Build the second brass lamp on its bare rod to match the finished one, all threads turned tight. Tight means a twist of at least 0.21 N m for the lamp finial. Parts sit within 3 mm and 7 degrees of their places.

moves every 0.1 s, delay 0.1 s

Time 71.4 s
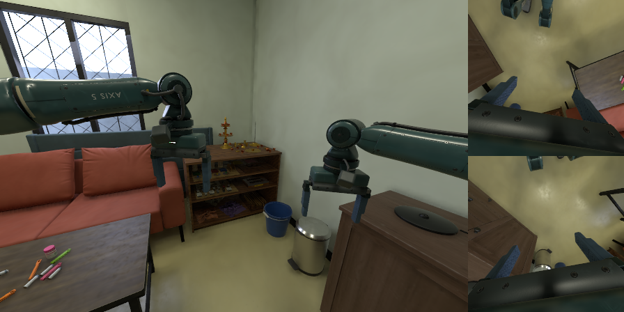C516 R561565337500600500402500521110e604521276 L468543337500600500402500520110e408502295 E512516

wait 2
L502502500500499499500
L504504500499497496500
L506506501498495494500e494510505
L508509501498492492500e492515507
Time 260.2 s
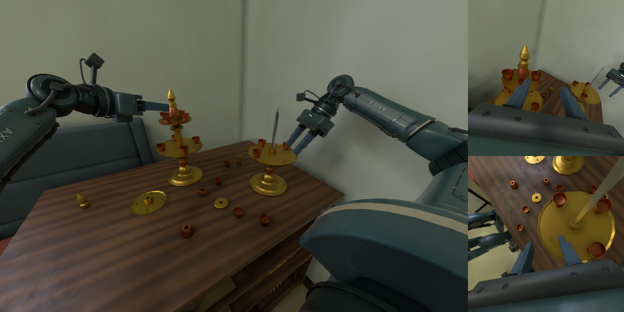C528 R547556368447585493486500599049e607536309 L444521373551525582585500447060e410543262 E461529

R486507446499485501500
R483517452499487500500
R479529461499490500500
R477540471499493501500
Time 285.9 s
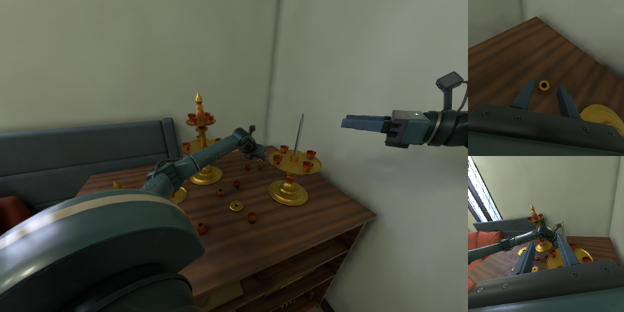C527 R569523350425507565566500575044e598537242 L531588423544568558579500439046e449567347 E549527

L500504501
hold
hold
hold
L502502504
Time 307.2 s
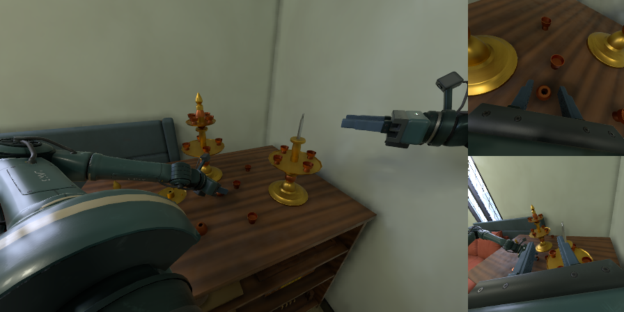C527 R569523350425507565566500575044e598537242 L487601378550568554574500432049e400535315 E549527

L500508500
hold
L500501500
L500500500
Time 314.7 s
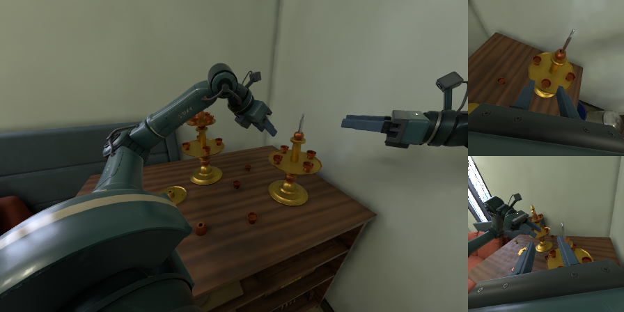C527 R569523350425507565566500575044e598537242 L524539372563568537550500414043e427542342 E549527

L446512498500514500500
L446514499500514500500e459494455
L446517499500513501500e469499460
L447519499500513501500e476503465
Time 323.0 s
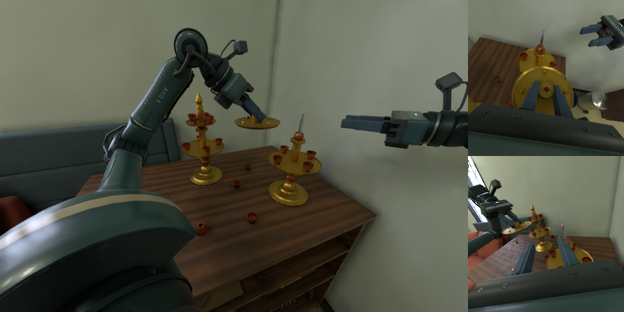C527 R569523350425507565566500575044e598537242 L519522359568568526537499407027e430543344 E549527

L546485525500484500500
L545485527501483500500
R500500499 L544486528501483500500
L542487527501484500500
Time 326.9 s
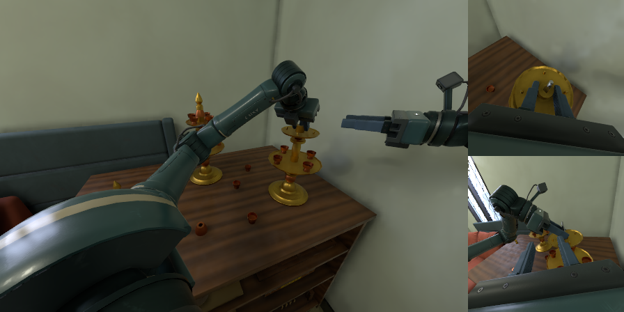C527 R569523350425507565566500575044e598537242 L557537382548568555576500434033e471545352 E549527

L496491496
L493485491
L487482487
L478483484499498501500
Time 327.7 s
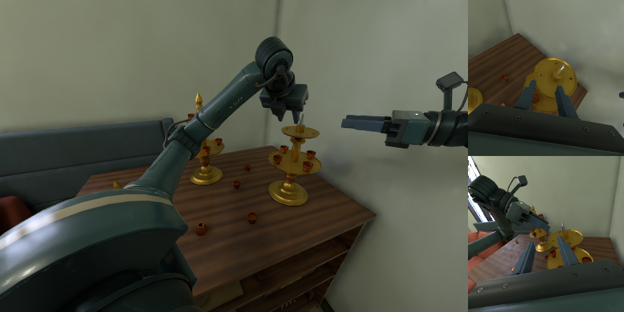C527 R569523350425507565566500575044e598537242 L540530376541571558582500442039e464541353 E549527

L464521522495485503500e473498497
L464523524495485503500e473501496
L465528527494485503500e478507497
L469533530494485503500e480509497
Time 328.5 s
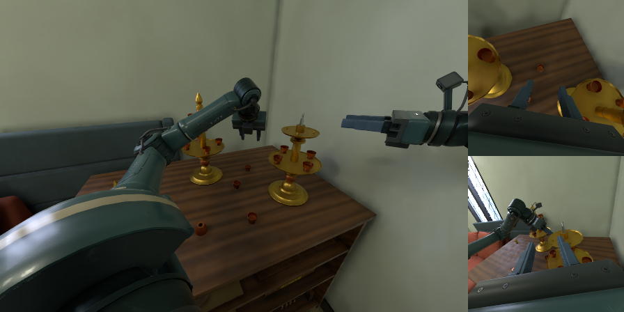C527 R569523350425507565566500575044e598537242 L515553397513582556597500478049e445545350 E549527

L501543530498495501500
L504543529499496500500
L504543528499496500500
L503540525499497500500
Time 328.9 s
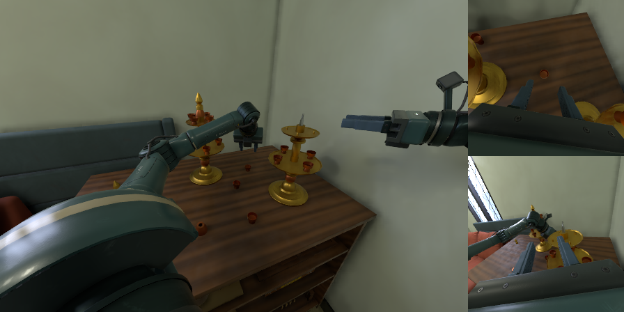C527 R569523350425507565566500575044e598537242 L515574412508584554599500486049e447550350 E549527

L504536521499498500500
L503530515
L502523510
L501515506
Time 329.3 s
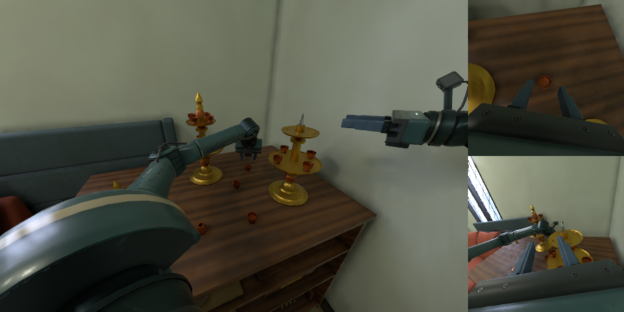C527 R569523350425507565566500575044e598537242 L516588420506585553599500489049e452555350 E549527

L501510503
hold
hold
hold
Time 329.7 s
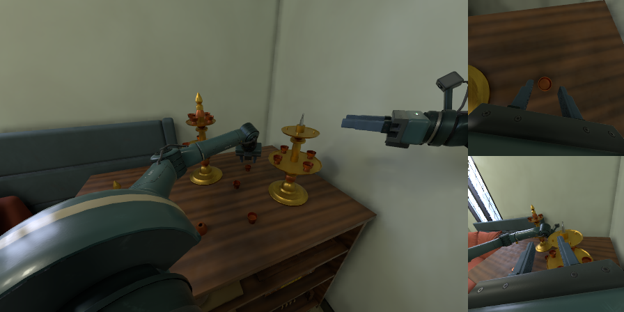C527 R569523350425507565566500575044e598537242 L517592421506584553599500489049e452556350 E549527

hold
L500503503
L500508506
L501515508
L501519510
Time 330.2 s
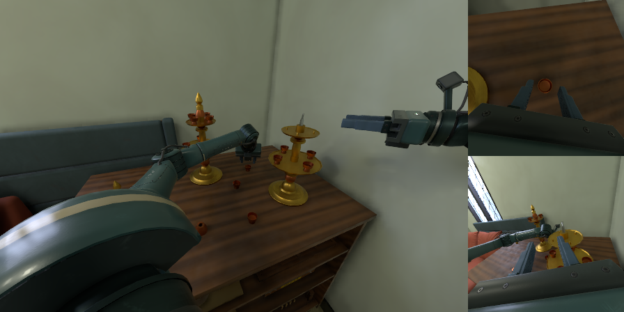C527 R569523350425507565566500575044e598537242 L517594423506584553599500489049e453557350 E549527

L501521507
L500519503
L500513501
L500508500
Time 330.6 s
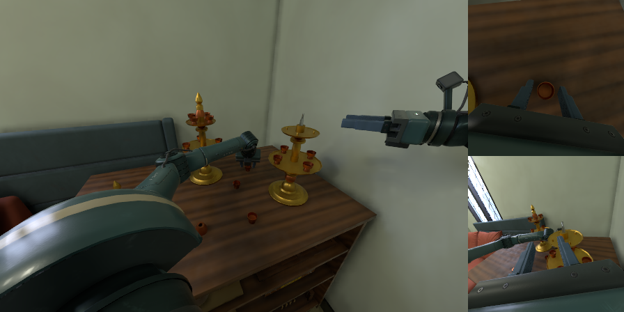C527 R569523350425507565566500575044e598537242 L517602426506584553599500489049e455560350 E549527

hold
hold
hold
L500500500500500500460
L500500500500500500460
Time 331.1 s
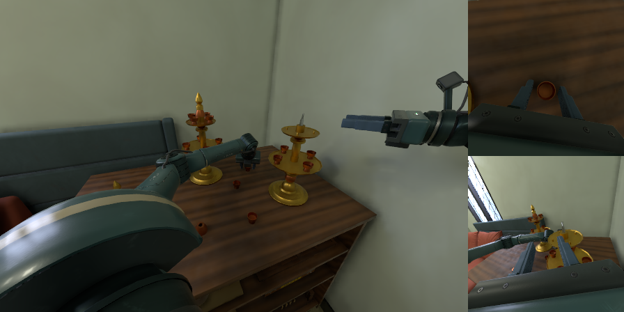C527 R569523350425507565566500575044e598537242 L517603426506584553599500489049e455560350 E549527

L500500500500500500460
L500500500500500500461
hold
hold
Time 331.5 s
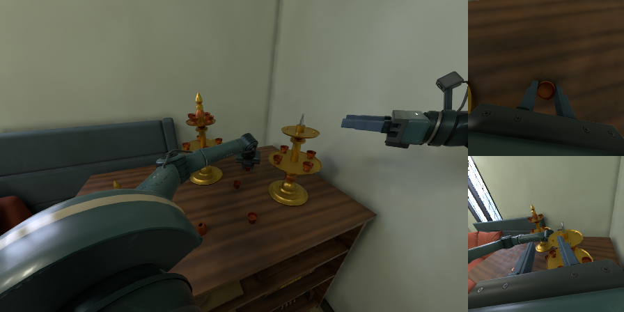C527 R569523350425507565566500575044e598537242 L517603426506584553599500489032e455560350 E549527

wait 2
L500494500
L500486500
L501473500500501500500
L502463499500503500500
L504454498500507500500
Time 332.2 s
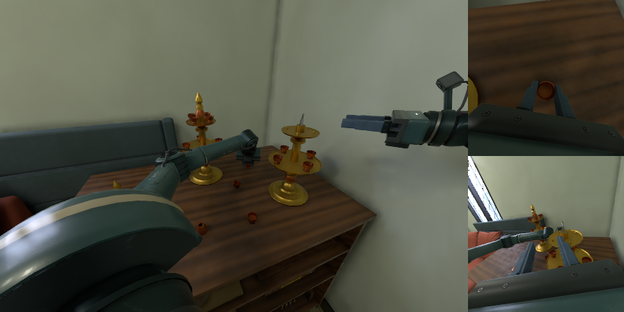C527 R569523350425507565566500575044e598537242 L517597425506584553599500488032e455558350 E549527

L506449496500510500500
L508446495500512500500
L509445495500512500500
L509445494500513500500
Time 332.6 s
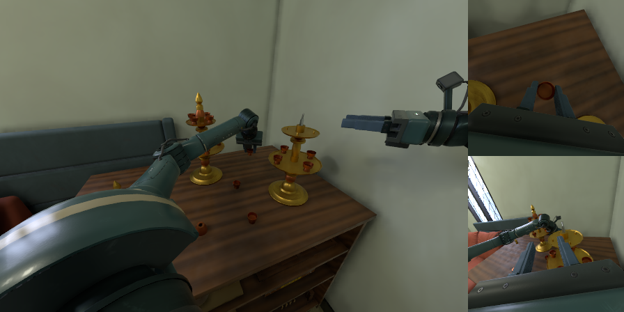C527 R569523350425507565566500575044e598537242 L519577424513584552597500475032e455552351 E549527

L510446493500513500500
L514447490500512499500
L519449486500511499500
L524454482500509500500
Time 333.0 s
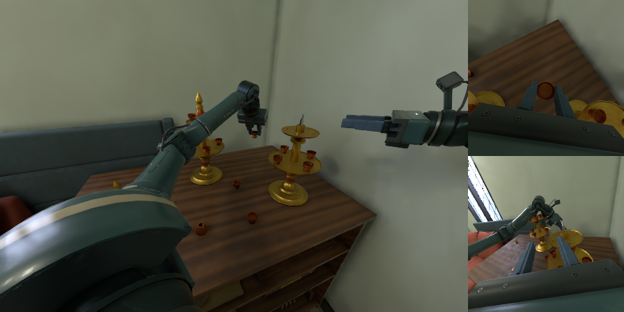C527 R569523350425507565566500575044e598537242 L524553421523584549591500458032e461543352 E549527

L529460478500507500500
L535467473500505500500
L539473470501504500500
L540480469
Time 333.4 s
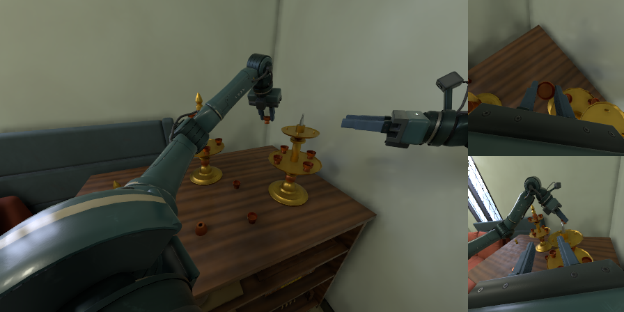C527 R569523350425507565566500575044e598537242 L536536411528584546585499448032e471535352 E549527

L539485470
L537487471499500500500
L534489473
L527494479
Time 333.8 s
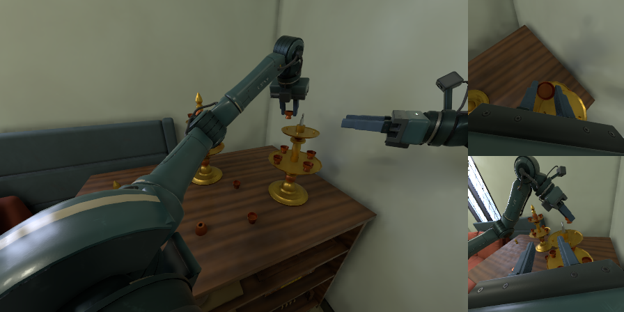C527 R569523350425507565566500575044e598537242 L552528398529584546584500446032e484529349 E549527

L520500484
L511505491
L504507497
L501505500
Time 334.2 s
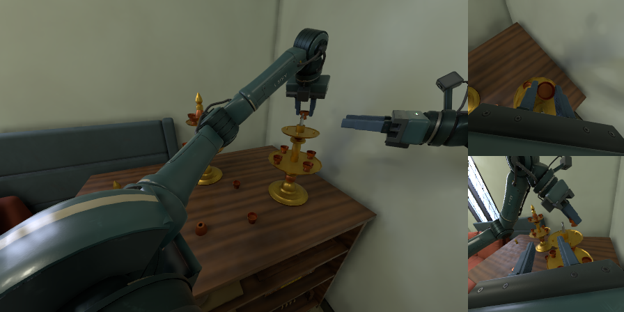C527 R569523350425507565566500575044e598537242 L561528391529584546584500446032e490528347 E549527

hold
hold
L500504500
L500509501
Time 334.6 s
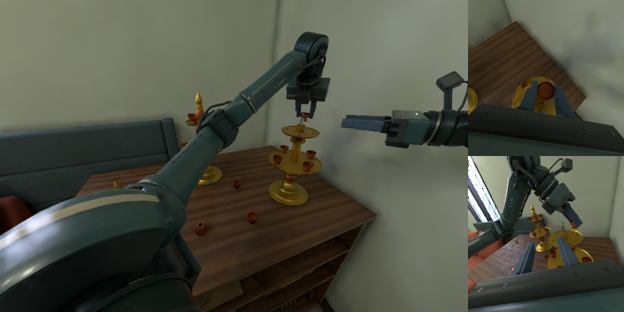C527 R569523350425507565566500575044e598537242 L562529391529584545584500446032e490529347 E549527

L500511501
L500510501
L500508500
L500508500
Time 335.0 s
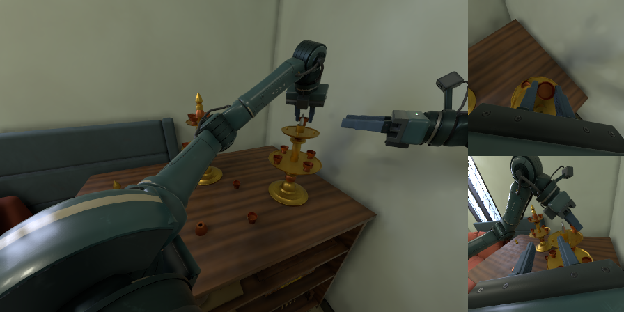C527 R569523350425507565566500575044e598537242 L562533392529584545584500446032e489531348 E549527

L500507500
L500505500
hold
L499501500
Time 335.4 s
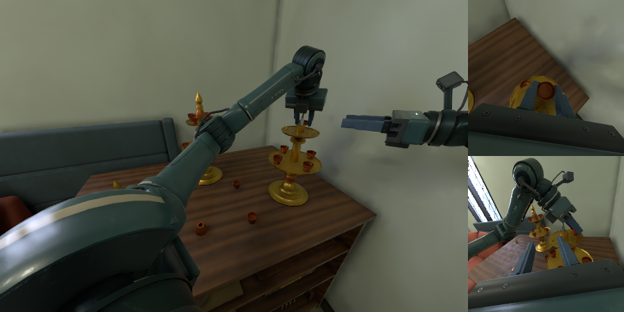C527 R569523350425507565566500575044e598537242 L562536392529584545584500446032e488533349 E549527

hold
hold
L500501500500500500512
L500500500
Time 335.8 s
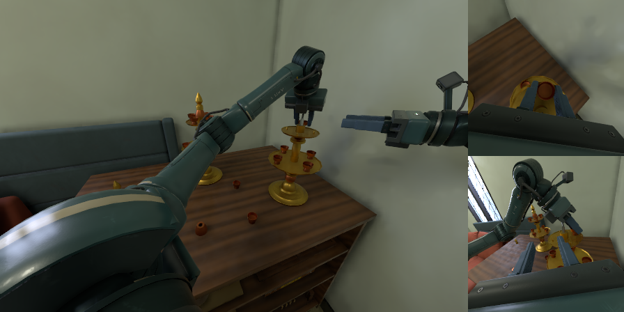C527 R569523350425507565566500575044e598537242 L562536392529584545584500446032e487533349 E549527

L500495500
L499488499
L498480498
L495475499
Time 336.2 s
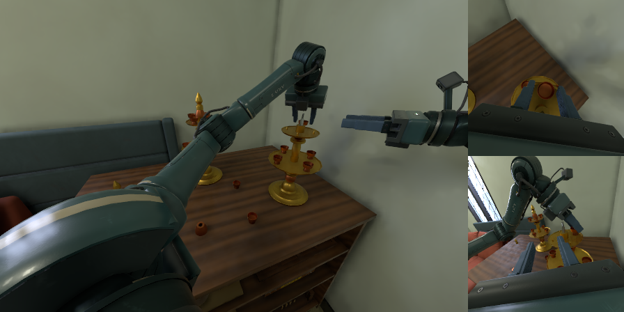C527 R569523350425507565566500575044e598537242 L561533391529584545584500446044e488532349 E549527

L483476503500499500500
L469481508500498500500
L458489513500497500500
L454498514500497500505
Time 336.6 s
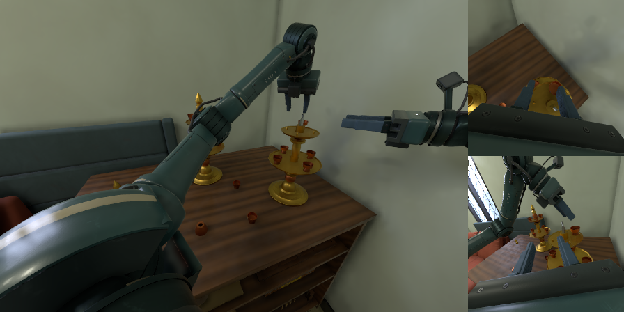C527 R569523350425507565566500575044e598537242 L552524393528584546585500448044e485527348 E549527

L452508512500496500500
L451518508500495501500
L458529502500495501500
L465538496500495500500
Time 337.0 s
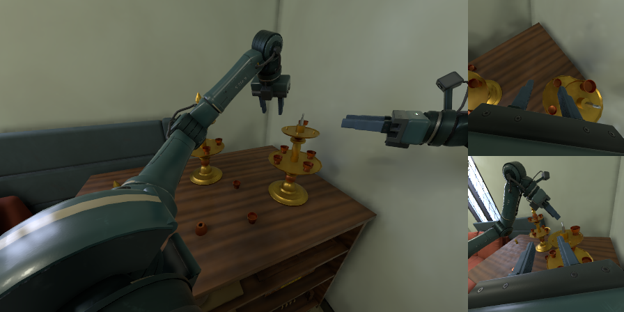C527 R569523350425507565566500575044e598537242 L532529397525584548589500454049e469532352 E549527

L471543492500494500500
L475545490500494500500
L477547489499494500500
L476547489499494500500
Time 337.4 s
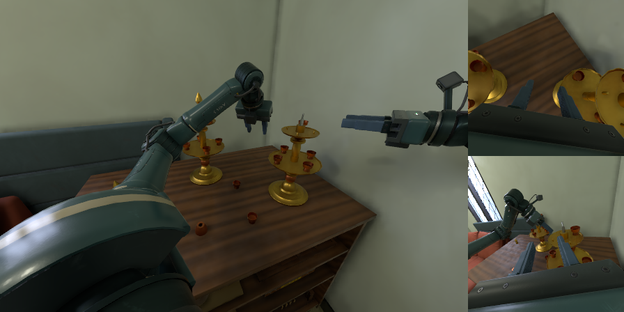C527 R569523350425507565566500575044e598537242 L520548394521584550592500461049e450543351 E549527

L476547490500495500500
L476547489500495500500
L476548489499494501500
L477546489499494501500
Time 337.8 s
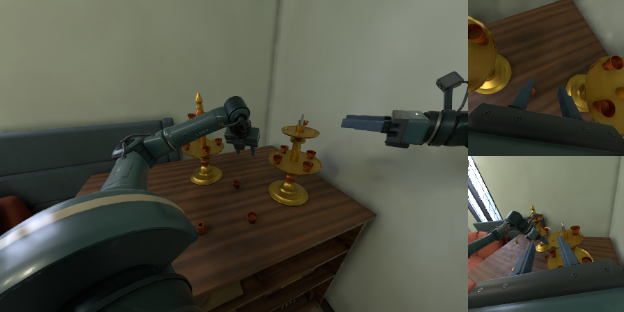C527 R569523350425507565566500575044e598537242 L510568389517584552595500469049e434547345 E549527

L481543492500496500500
L485539495500497500500
L491532500500498500500
L496526503
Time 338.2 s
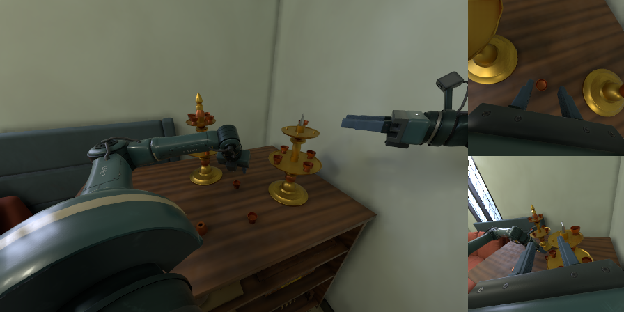C527 R569523350425507565566500575044e598537242 L502586386514584552597500474049e423546340 E549527

L499518503
L500511502
hold
L500501501
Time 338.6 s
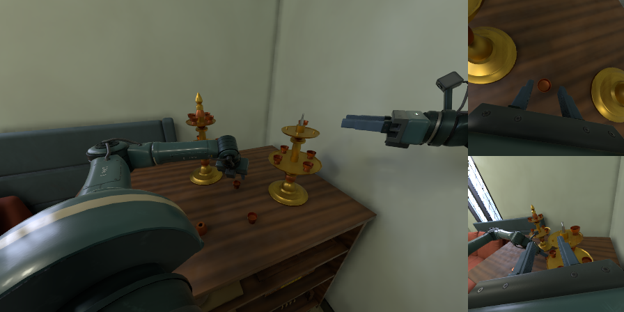C527 R569523350425507565566500575044e598537242 L502593387514584553597500475049e422546339 E549527

hold
hold
L501503502
L501508504
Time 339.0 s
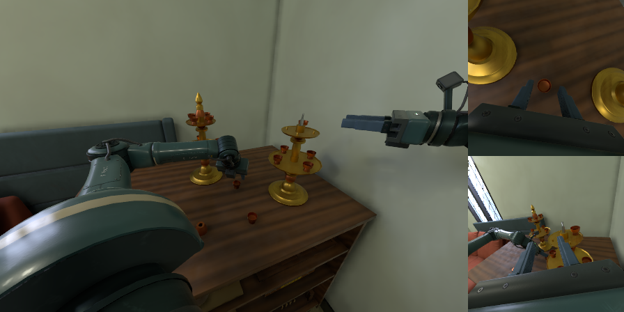C527 R569523350425507565566500575044e598537242 L502593387514584553597500475049e422546339 E549527

L501515506
L501519507
L501520505
L501518502
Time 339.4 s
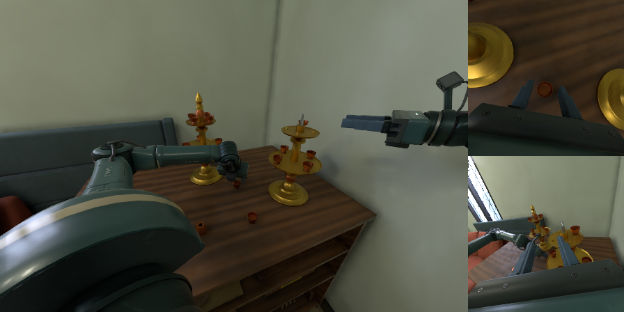C527 R569523350425507565566500575044e598537242 L502599390514584552597500475049e423548340 E549527

L500513500
L500507500
L499503500
L500501500
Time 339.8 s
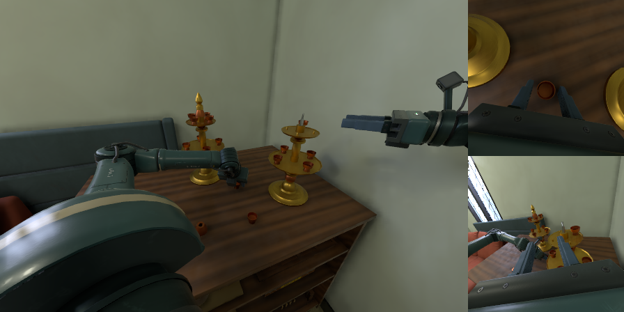C527 R569523350425507565566500575044e598537242 L502604390514584553597500475049e424549340 E549527

L500500500
L500500500500500500460
L500500500500500500460
L500500500500500500460
L500500500500500500462
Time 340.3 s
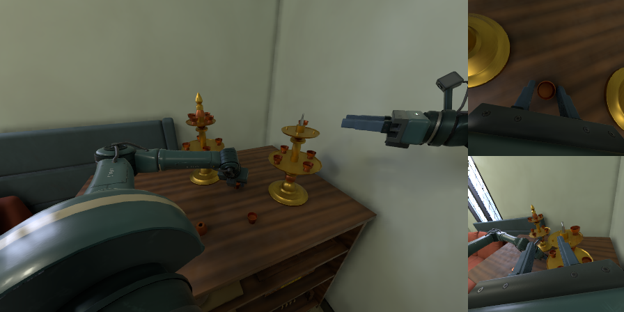C527 R569523350425507565566500575044e598537242 L502604390514584553597500475038e424549340 E549527

hold
hold
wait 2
L500494500
L501486500
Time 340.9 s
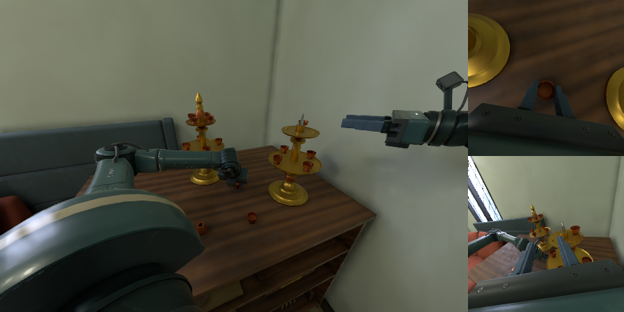C527 R569523350425507565566500575044e598537242 L502604390514584552597500475031e424549340 E549527

L503473499500502500500
L505462497500505500500
L511454493500511500500
L516452488500516500500
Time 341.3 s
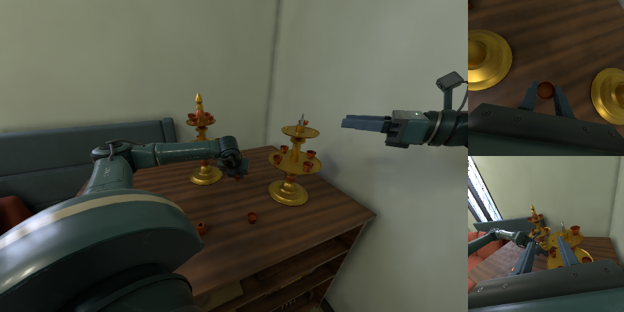C527 R569523350425507565566500575044e598537242 L504591389516584552595500470031e424547340 E549527

L520452486500518500500
L520452486500519500500e508496506
L520452486500520500500e512496508
L520452486499519499500e515496510
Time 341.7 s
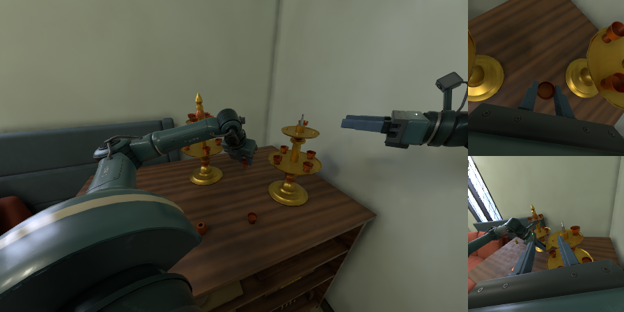C527 R569523350425507565566500575044e598537242 L511573384528584547586501448031e426546341 E549527

L520453485499519500500
L520452485500520500500
L519453485500519500500
L519452485500519499500
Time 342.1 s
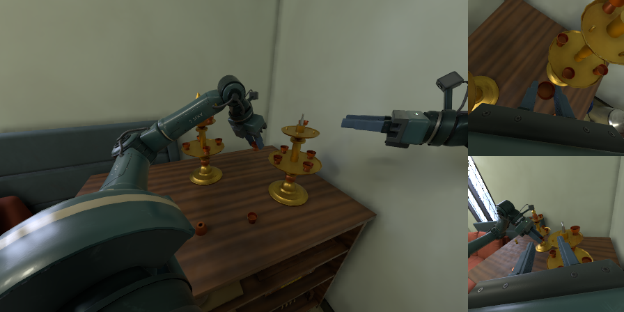C527 R569523350425507565566500575044e598537242 L520550377541584535564500424031e434544346 E549527

L521454487500519499500
L523458492500520500500
L528467503500519500500
L533476514500518500500
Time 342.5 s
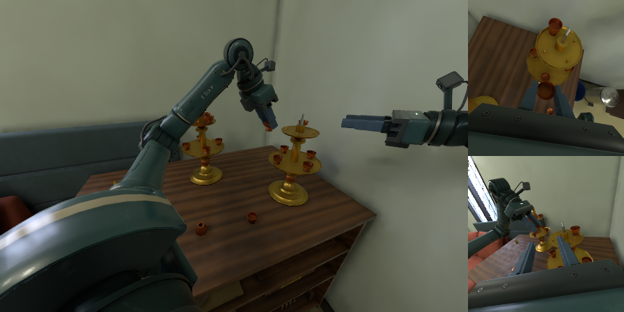C527 R569523350425507565566500575044e598537242 L529531373549584521540500408031e449540351 E549527

L535487523500516500500
L533495527501514499500
L526503525501510499500
L518507519501506499500
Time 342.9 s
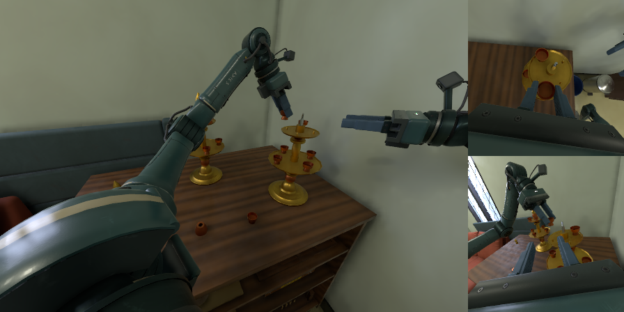C527 R569523350425507565566500575044e598537242 L543526382553584509518499402031e467534352 E549527

L510509511501503500500
L504509505
hold
hold
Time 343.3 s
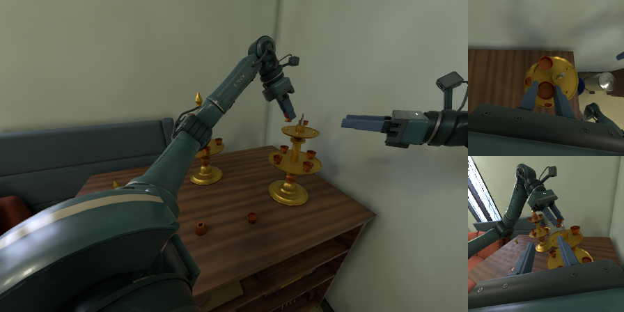C527 R569523350425507565566500575044e598537242 L547529386553584507513500401031e472533352 E549527

hold
L499505500
L499510500
L500512500
L500510500
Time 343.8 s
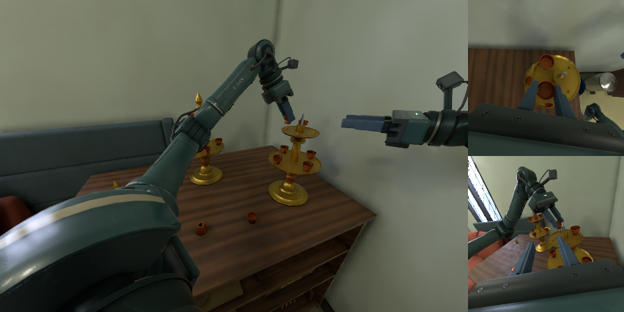C527 R569523350425507565566500575044e598537242 L547531386553584508513500401031e471535352 E549527

L499508500
L499508500
L500507500
L500506500
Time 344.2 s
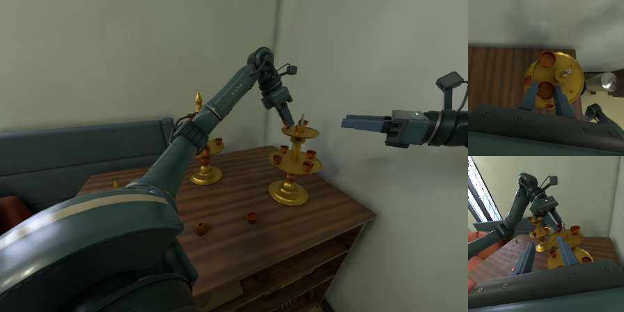C527 R569523350425507565566500575044e598537242 L547535386553584507513500401031e469538352 E549527

hold
hold
hold
L500502501499500500512
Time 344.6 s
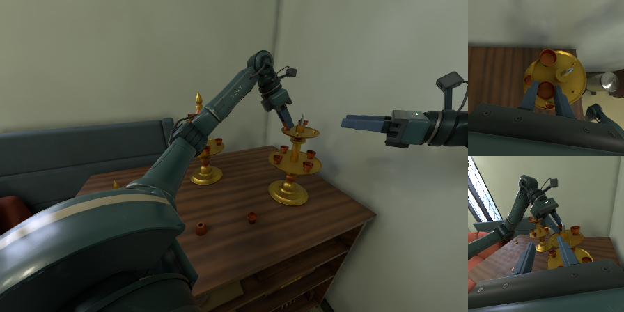C527 R569523350425507565566500575044e598537242 L547537386554584508513500401031e468538352 E549527

L500501501
L500496500
L499487499
L496479498
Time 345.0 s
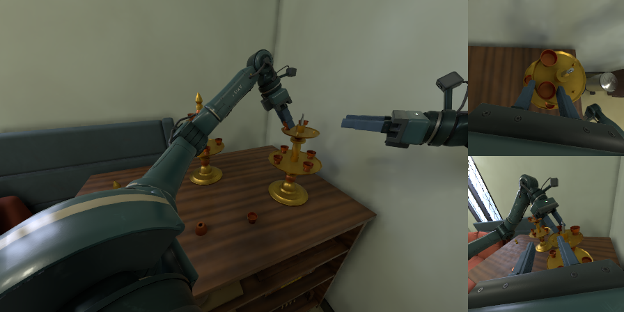C527 R569523350425507565566500575044e598537242 L547536387554584507514499401043e469538352 E549527

L492477496501501499500
L481490489501504496500
L470506482501508492506
L464520480500509490500
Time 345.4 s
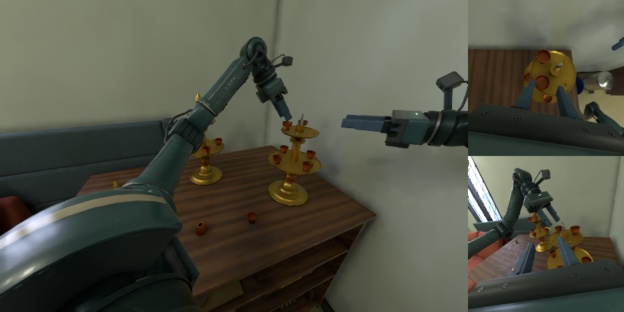C527 R569523350425507565566500575044e598537242 L541530383557582506510500400043e466536352 E549527

L462526477500509490500
L462529476500510490500
L462530475499510490500
L461530475499510490500
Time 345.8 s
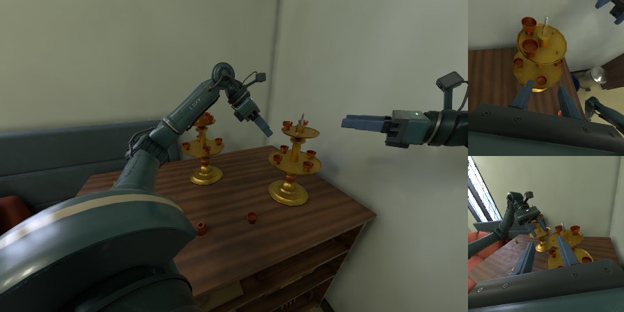C527 R569523350425507565566500575044e598537242 L526541373568573497495500400049e440546348 E549527

L461529476499509491500
L460528479499507491500e440461448
L457529483499503490500e454466448
L455528489499500490500
